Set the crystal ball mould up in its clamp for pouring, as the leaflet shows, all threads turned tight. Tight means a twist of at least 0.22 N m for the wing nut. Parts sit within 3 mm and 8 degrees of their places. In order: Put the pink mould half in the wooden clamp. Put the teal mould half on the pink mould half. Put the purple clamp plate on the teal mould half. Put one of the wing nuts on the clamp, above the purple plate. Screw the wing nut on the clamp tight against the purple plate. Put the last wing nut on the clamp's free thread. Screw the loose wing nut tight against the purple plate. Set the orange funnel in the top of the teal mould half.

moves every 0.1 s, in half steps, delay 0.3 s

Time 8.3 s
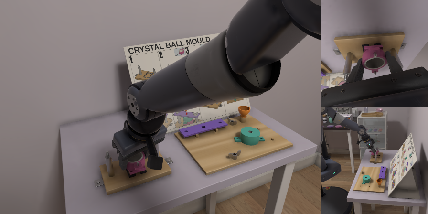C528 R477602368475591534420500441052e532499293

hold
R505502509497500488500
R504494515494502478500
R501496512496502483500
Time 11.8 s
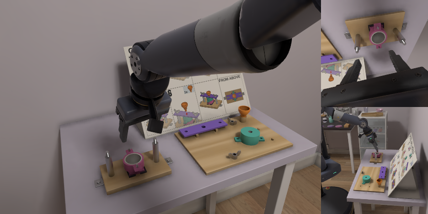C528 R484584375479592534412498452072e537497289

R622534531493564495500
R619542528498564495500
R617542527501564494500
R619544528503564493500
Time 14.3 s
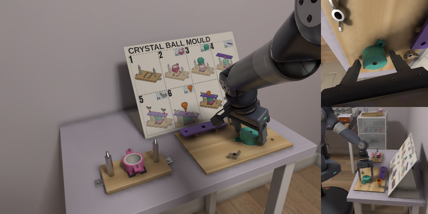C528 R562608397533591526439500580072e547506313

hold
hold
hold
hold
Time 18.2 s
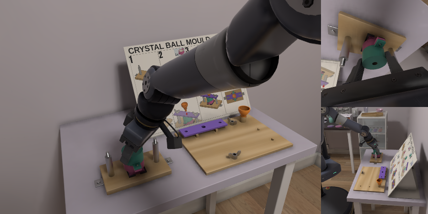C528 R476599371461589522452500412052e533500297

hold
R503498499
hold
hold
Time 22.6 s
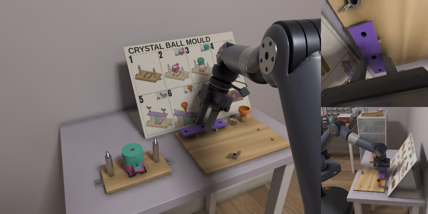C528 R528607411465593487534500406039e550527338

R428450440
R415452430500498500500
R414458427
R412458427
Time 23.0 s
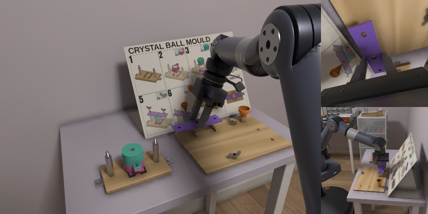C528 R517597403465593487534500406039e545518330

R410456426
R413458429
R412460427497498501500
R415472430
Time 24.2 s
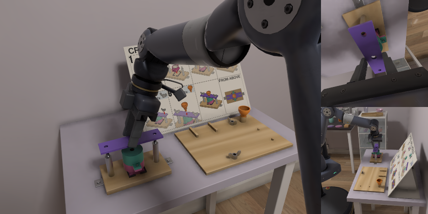C528 R476587370465593486536499407039e531504307

R501500498503498499500
R501504498
R501506498502500501500
R503508499
R503512499
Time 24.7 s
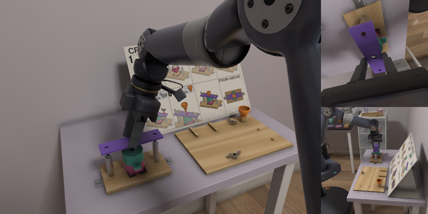C528 R476588370466593486537500407039e531504307

R501518498
R501520498
R503518499
R503510499
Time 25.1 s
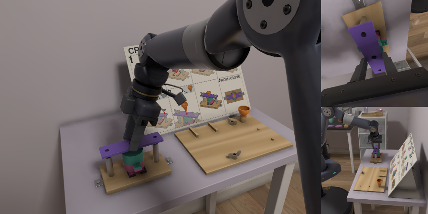C528 R476591370466593487536500407039e531505308

hold
hold
R501500498500500500513
hold
hold
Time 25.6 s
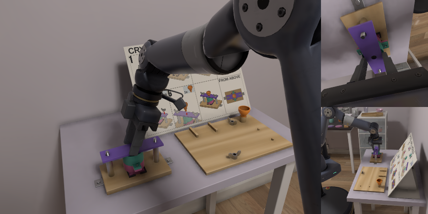C528 R476593370466593487536500407039e530505308

R503498499
hold
hold
hold
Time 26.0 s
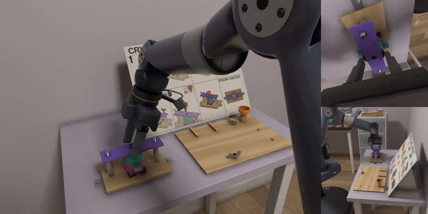C528 R476594370466593486536500407052e530505308

hold
R507472499501504498500
R520450500497512497500
R555452504492534488500
R592470510486560481500
R613496510484574476500
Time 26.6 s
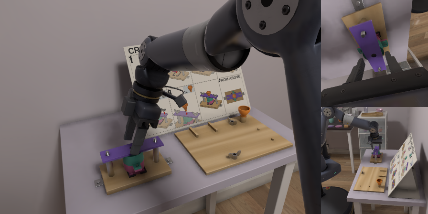C528 R478588370466593487533499405052e532504306

R624518511485580474500
R626528512487584475500
R623528513491582476500
R623528513495584476500
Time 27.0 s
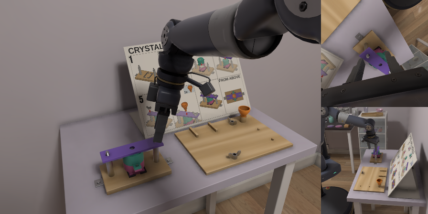C528 R500587372478597492480487403052e539501302

R624528511499584478500
R618532510500580480500
R607536510501574483500
R574536506503550488500
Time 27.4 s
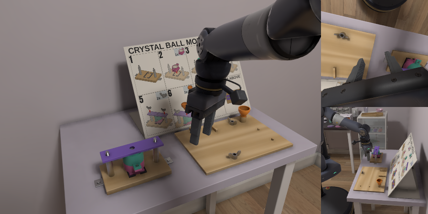C528 R523592375489599496431490429052e543500301

R542536503503528493500
R517520501502510496500
R504506500
R501500498500500500500
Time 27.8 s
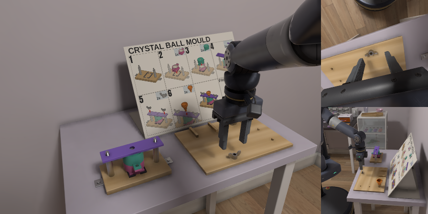C528 R543600376499600500406499467052e548500303

hold
R500502500
R502514501
R502528501
R502534501
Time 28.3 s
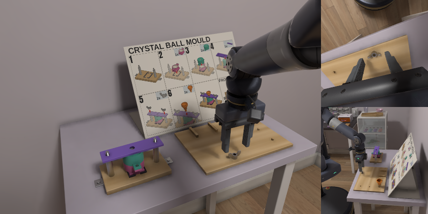C528 R544602377500600500405500470052e549501304

R502530501
hold
R501504498
hold
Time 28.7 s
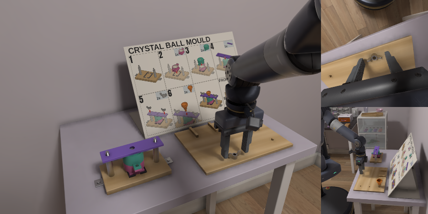C528 R544608377500600500405500470052e548502307

R501500498500500500474
hold
hold
hold
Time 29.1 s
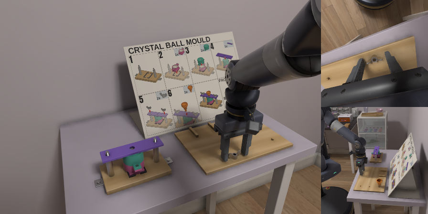C528 R544609377500600500405500470052e548503308

hold
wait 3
R496470498500498500500
R484442497500494500500
R454432491500480500500
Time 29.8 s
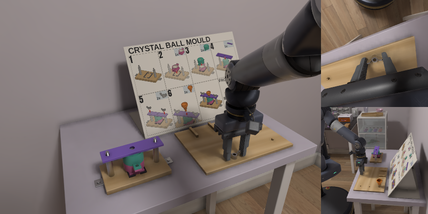C528 R544609377500600500405500470037e548503308

R419434486500466500500
R396452483500456500500
R382466481500450500500
R376476479500448500500
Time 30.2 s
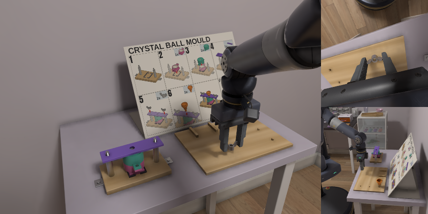C528 R537598376500600500408500460037e546500301

R376476479500448500500
R380478480499448502500
R380478480499448502500
R378478479497448501500
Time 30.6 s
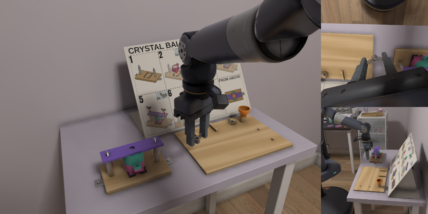C528 R515591373501600500426501432037e539499299

R380478480498448499500
R386484481500450500500
R392490481499454502500
R423506486499468502500
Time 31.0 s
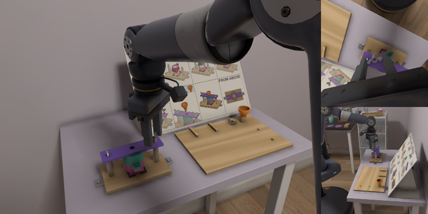C528 R485586368501600499463500407037e527503301

R455518493499480502500
R482514496
R496504498502498501500
hold
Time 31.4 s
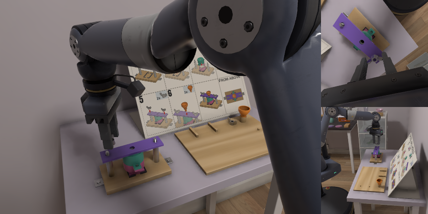C528 R464586365501600499492499400037e517508304

R503500499500500500500
hold
R503502499
R504504500501502503500
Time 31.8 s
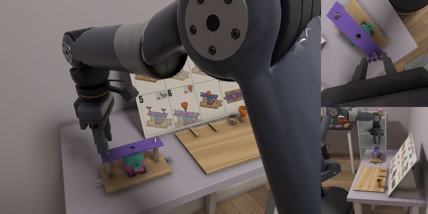C528 R463587365501600500494500400037e517508304

R504508500
R503510499
R501514498
R501514498
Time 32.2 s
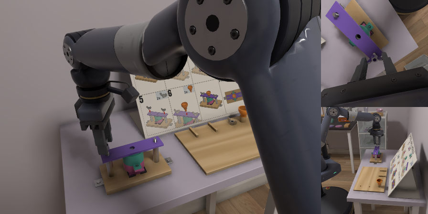C528 R463588365500600500494500400037e517508304

R501508498
hold
hold
R501502498500548500500
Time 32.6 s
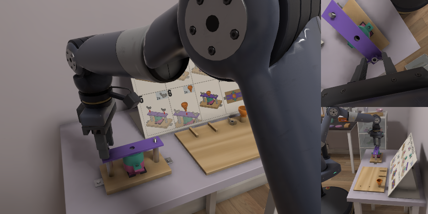C528 R463591365500600500494500400037e517508304

R501500498499596502500
R501500498499614502500
R501500498499616502500
R501500498499614502500
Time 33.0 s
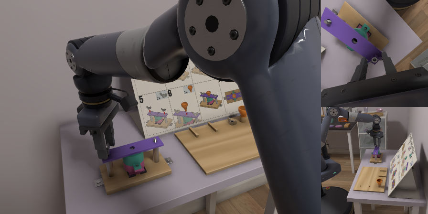C528 R463591365500600500460500409037e517508304

R501500498499614502500
R501500498498614504500
R501500498500614504500
R501500498501616503500
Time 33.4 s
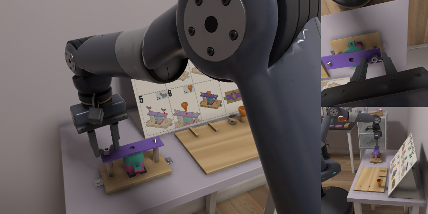C528 R463591365501600500404501473037e517508304

R500500500501618503500
R500500500500618504500
R500500500500616504500
R502500501501616503500
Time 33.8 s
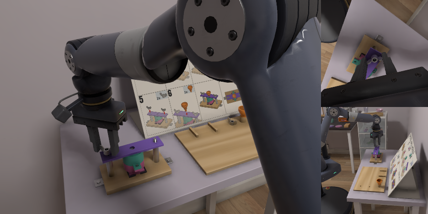C528 R463591365501600500417501555037e517508304

R502500501501618503500
R502500501501616503500
R502500501501608503510
R503500499500568500506
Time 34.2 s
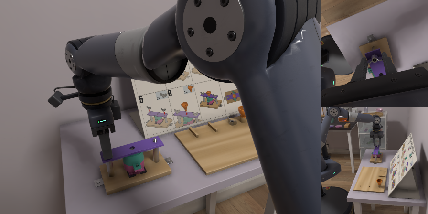C528 R463591365500600500478500598037e517508305

R501498498500524500500
hold
R503498497502498501500
R517494490500490500500
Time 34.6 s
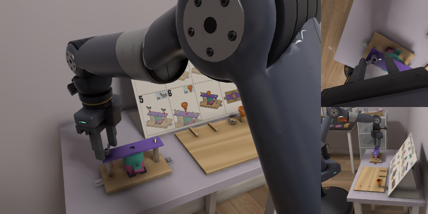C528 R463591365500600500540500592043e517508305

R527490479500484500500
R518492453500480500500
R499496438500480500500
R474498454500480500500
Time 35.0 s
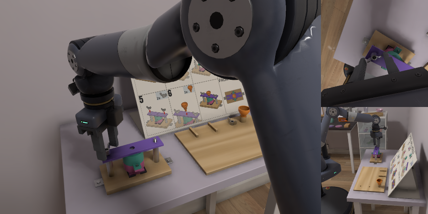C528 R466590363500600500534500594043e519506302

R457498479500480500500
R456500507500480500500
R462500527500480500500
R488500538500480500500
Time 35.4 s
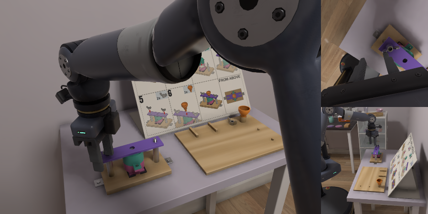C528 R462590354500600500520500598044e519504298

R513500541500480500500
R538498532500480500500
R556500518502480501500
R561498496502480501500
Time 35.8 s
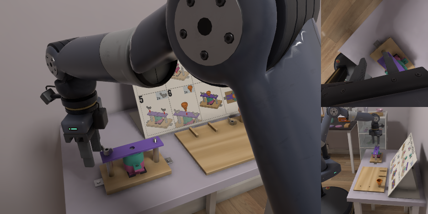C528 R458590361500600500504500600043e515508303

R555498478500480500500
R527498464500482500500
R501500459501482498500
R475500463501480498500
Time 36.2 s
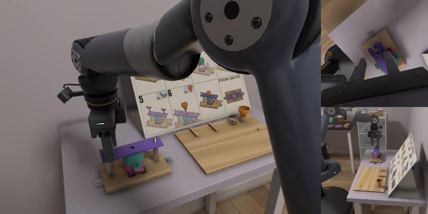C528 R468590362500600500491500600044e520506302

R457500474500480500500
R454500495498480499500
R462498516500480500500
R485498535499480502500
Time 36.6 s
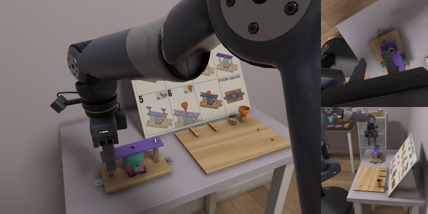C528 R466590355500600501477499597044e522503297

R508498543499480502500
R532500542500480500500
R551500533502480501500
R557498510502482501500
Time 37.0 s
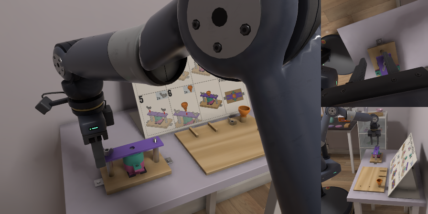C528 R460590359500600500462500593043e517506301

R551498489500482500500
R528500471501480498500
R508500458501480498500
R482498457500482500500
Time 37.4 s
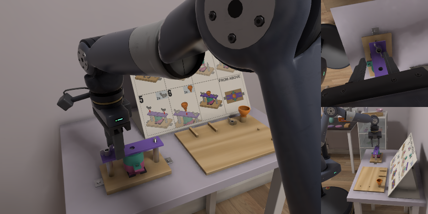C528 R471590363499600500447500585044e522504301

R463498464500480500500
R455498487498480499500
R460500511500480500500
R481500533500480500500
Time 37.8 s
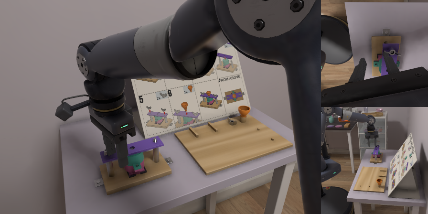C528 R470591356500600500437500577043e523502297

R499498548500480500500
R523500552500480500500
R542500543502480501500
R551498522502482501500
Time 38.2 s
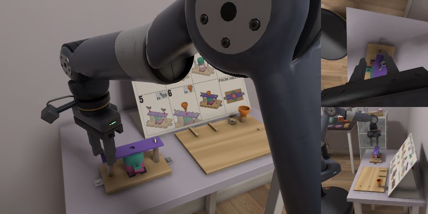C528 R463591361501600500424501565043e518507302

R547498497500482500500
R532500472500480500500
R513500455500480500500
R489498451501480498500
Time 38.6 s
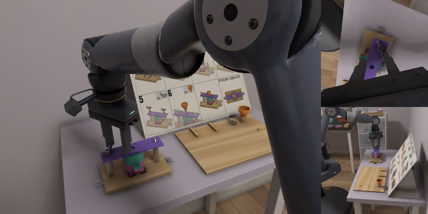C528 R472591366500600500415500553044e522505303

R471498461501480498500
R462500481500480500500
R460500507500482500500
R466500533498480499500
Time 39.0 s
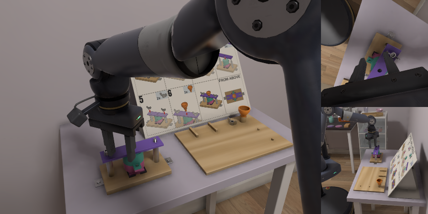C528 R471591357500600501408500540043e523503298

R476500550499472502500
R490502537499440502500
R498502514500404500500
R500504500501386498500
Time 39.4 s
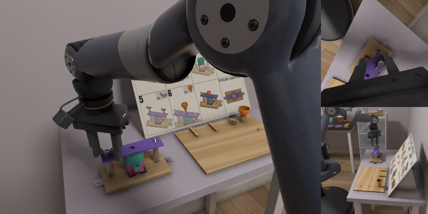C528 R463591363500600500403500523043e518507303

R501506498503390499500
R501504498502432501500
R501500498500474500500
hold
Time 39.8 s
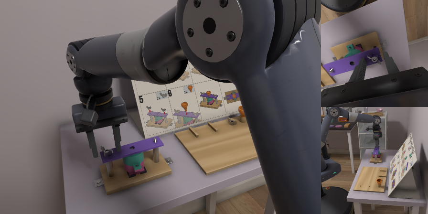C528 R463592365500600500414500449043e517508305

hold
R503498499500502500460
R503498499500500500460
R503498499500500500461
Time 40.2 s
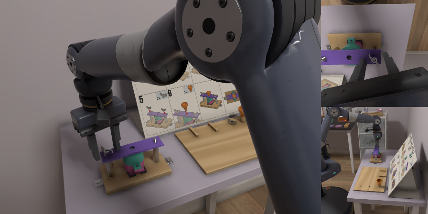C528 R463593365500600500420500440043e517508305

hold
hold
hold
R500498500500508500500
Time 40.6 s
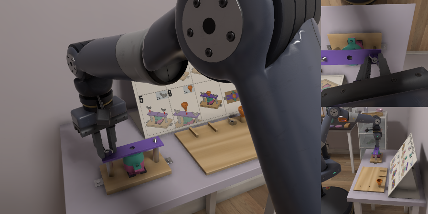C528 R463593365500600500420500440015e517508305

R500498500502548501500
R500498500501590503500
R502498501501608503500
R503498499499612502500
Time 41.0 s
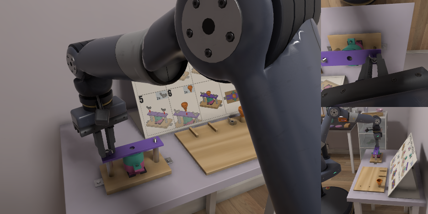C528 R463593365500600499416500446014e517509305

R503498499499614502500
R501498498499612502500
R501498498499606502500
R501500498499596502500
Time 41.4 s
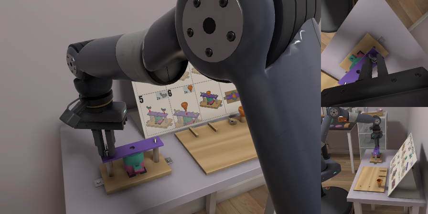C528 R463593365500600500403500523014e517508305

R500500500501578503500
R502500501502556501500
R502500501500534500500
hold
